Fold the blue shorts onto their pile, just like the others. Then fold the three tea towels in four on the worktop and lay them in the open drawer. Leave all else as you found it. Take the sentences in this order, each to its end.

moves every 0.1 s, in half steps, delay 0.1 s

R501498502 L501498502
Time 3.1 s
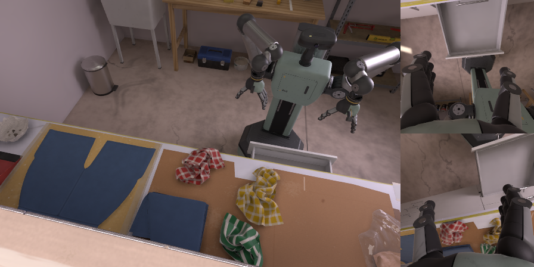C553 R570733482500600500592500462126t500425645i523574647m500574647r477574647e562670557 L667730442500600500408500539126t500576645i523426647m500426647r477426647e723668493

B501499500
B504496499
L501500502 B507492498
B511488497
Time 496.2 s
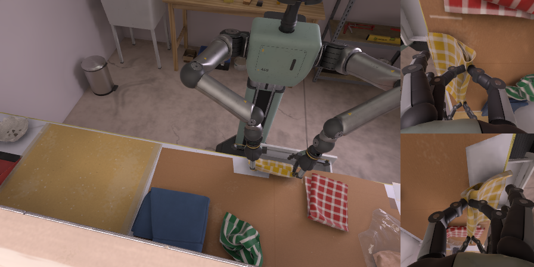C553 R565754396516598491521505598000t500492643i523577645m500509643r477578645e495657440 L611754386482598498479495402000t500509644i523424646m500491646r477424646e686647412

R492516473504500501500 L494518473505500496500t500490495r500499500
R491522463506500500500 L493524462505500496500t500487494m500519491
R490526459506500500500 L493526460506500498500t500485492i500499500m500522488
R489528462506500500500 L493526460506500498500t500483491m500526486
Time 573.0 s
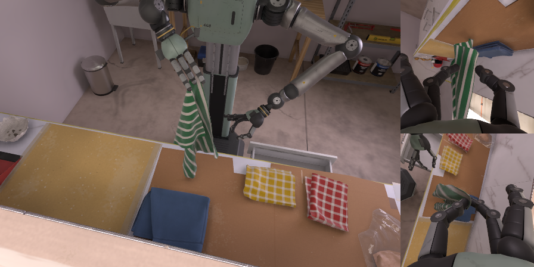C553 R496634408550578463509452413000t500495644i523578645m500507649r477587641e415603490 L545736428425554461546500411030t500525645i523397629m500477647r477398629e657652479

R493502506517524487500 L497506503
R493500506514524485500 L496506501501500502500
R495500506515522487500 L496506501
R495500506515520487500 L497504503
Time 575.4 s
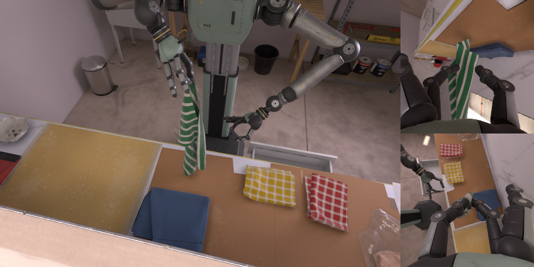C553 R494635409553576464465481408000t500495644i523578645m500507649r477587641e412607490 L544739428425553461546500411030t500525645i523397629m500477647r477398629e655654478

hold
hold
hold
hold
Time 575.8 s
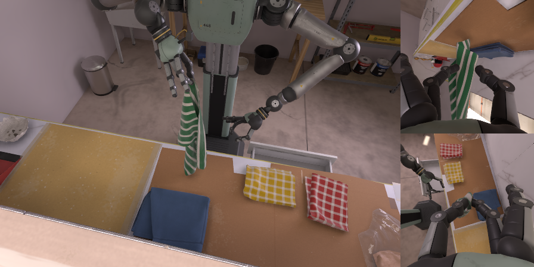C553 R494635409553576464465481408000t500495644i523578645m500507649r477587641e412607490 L544739428425553461546500411030t500525645i523397629m500477647r477398629e655654478

hold
hold
hold
hold
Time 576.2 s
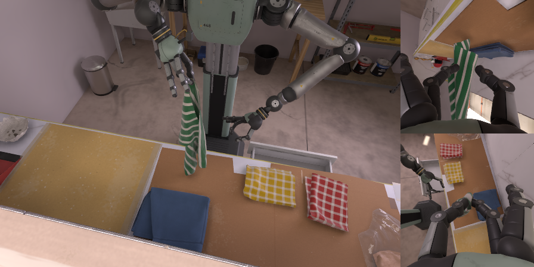C553 R494635409553576464465481408000t500495644i523578645m500507649r477587641e412607490 L544739428425553461546500411030t500525645i523397629m500477647r477398629e655654478

hold
hold
hold
hold
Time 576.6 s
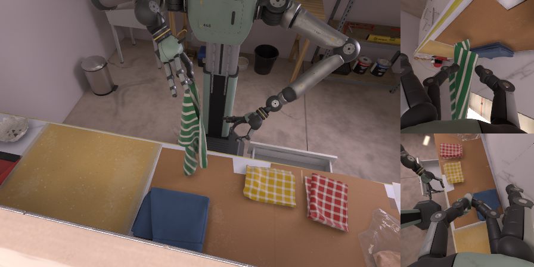C553 R494635409553576464465481408000t500495644i523578645m500507649r477587641e412607490 L544739428425553461546500411030t500525645i523397629m500477647r477398629e655654478

hold
hold
hold
hold
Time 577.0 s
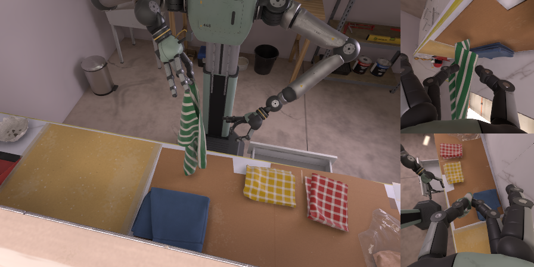C553 R494635409553576464465481408000t500495644i523578645m500507649r477587641e412607490 L544739428425553461546500411030t500525645i523397629m500477647r477398629e655654478

hold
hold
hold
hold
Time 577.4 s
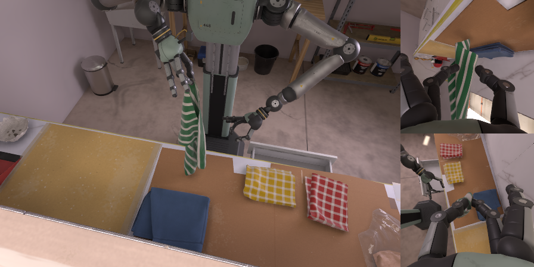C553 R494635409553576464465481408000t500495644i523578645m500507649r477587641e412607490 L544739428425553461546500411030t500525645i523397629m500477647r477398629e655654478

hold
hold
hold
hold
R497498505500498500500 L498498501
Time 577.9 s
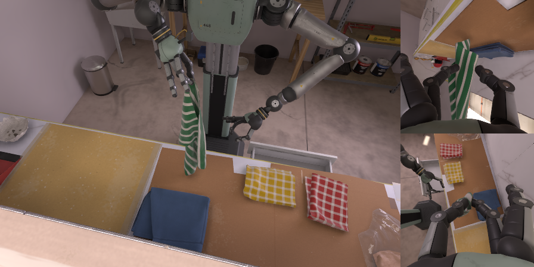C553 R494635409553576464465481408000t500495644i523578645m500507649r477587641e412607490 L544739428425553461546500411030t500525645i523397629m500477647r477398629e655654478

R498498507500494500500 L499498498500502500500
R498498507500492500500 L499498496500506500500
R498498507502488499500 L499498496500508500500
R498498507500484500500 L498496494500510500500
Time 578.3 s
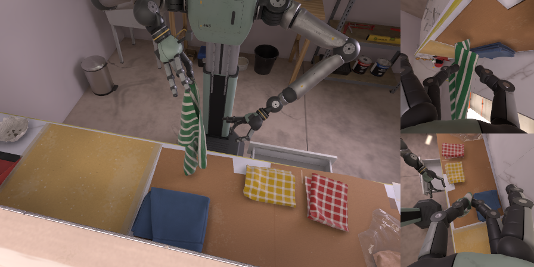C553 R494635410555577466470481407000t500495644i523578645m500507649r477587642e413607490 L544739428424553463544500410030t500525645i523397629m500477647r477398629e655654477

R498498507500482500500 L498496492500510500500
R496496509500478500500 L497496490500512500500
R497496511500476500500e512484497 L497496490500514500500
R497496511500476500500e513476500 L499498490500516500500
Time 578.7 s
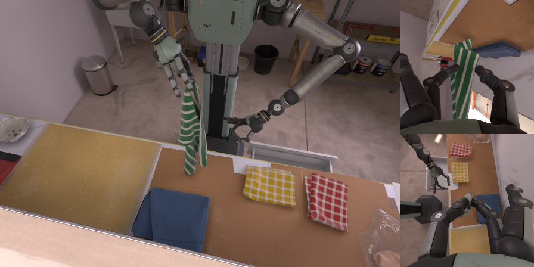C553 R494635411559577474482481403000t500495644i523578645m500507649r477587641e414606489 L543739426421553469537500407030t500525645i523397629m500477647r477398629e654653476

R496496509500476500500e516478497 L497498490500516500500
R496498509500474500500e520476496 L497496488500514500500
R496496509500474500500e522470498 L499496488500514500500
R497496511500476500500e526472495 L499496490500514500500
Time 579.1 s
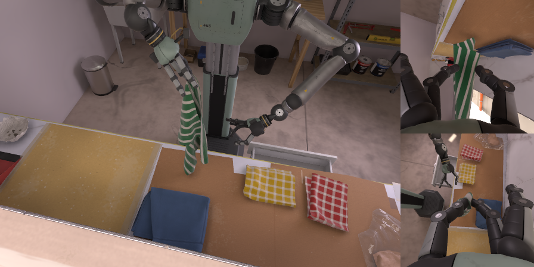C553 R494635413563577485501481402000t500495644i523578645m500507649r477587641e416601489 L543739423418553478526500404030t500525645i523397629m500477647r477398629e652652473

R499496511500476500500e529472493 L497496490500514500500
R499498511500474500500e535468492 L497498490499514498500
R497496511500474500500e539468491 L497496488499514498500
R496498509500476500500e542472488 L497496488500516500500
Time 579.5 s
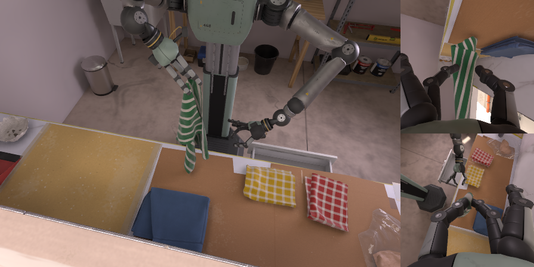C553 R494634414564577498519481404000t500495644i523578645m500507649r477587641e422595489 L543738420416553487516500401030t500525645i523397629m500477647r477398629e650652470

R496498509500476500500 L497496490500516500500
R499498511500476500500 L499496488500514500500
R500496513500476500500 L497496490500514500500
R497496511500474500500 L497496490500514500500
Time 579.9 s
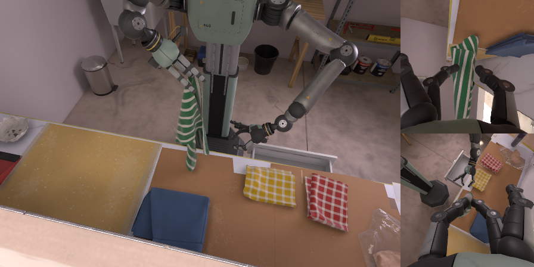C553 R493634416563577511539481410000t500495644i523578645m500507649r477587641e433587486 L542738417415553498503500400030t500525645i523397629m500477647r477398629e646651465

R497496511500474500500 L497496490498514501500
R499498511500474500500 L497496488498514501500
R499498511500476500500 L497498488500514500500
R497498511500476500500 L497496488500514500500
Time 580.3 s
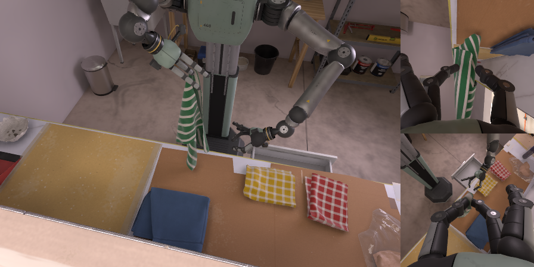C553 R493634418561577522554481418000t500495644i523578645m500507649r477587641e442583485 L542738415415553506493500400030t500525645i523397629m500477647r477398629e642651462

R497498511500476500500 L495496491499514498500
R497496511500478500500 L495496491499514498500
R497496511502480499500e525502493 L496496493500512500500
R498498509500484500500e515504494 L498496492500510500500
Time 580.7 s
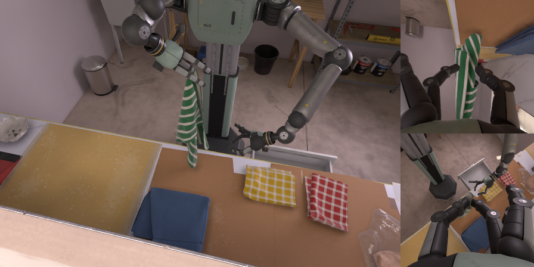C553 R493633419555577532568481429000t500495644i523578645m500507649r477587641e450580484 L542737412417553515482500402030t500525645i523397629m500477647r477398629e637650457

R498498509500486500500e512506492 L498496494500508500500
R498498509500488500500 L498496499500506500500
R498498507500494500500 L498498501500504500500
R500498506499496498500
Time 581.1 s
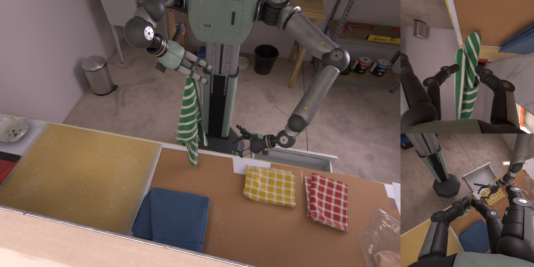C553 R493633420551577539575482437000t500495644i523578645m500507649r477587641e453580484 L542737411417553520476500403030t500525645i523397629m500477647r477398629e634650455

hold
hold
hold
hold
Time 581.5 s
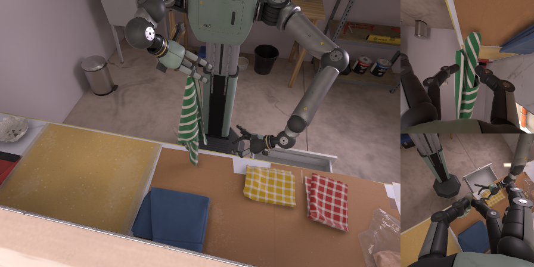C553 R493633421551576540576481438000t500495644i523578645m500507649r477587641e453580484 L542737411418553521475500403030t500525645i523397629m500477647r477398629e633650454

hold
hold
hold
hold
